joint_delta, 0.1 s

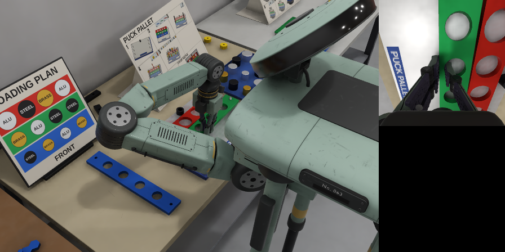R joints -38 106 75 137 68 88 -10, 483 -173 48, 0 0 -100, 100 0 0, 10. Torso joints 617. Base. Camera -94 712 985, 44 -61 -66, -80 -60 1

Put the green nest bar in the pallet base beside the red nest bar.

R499496509506512493497490 B500500500
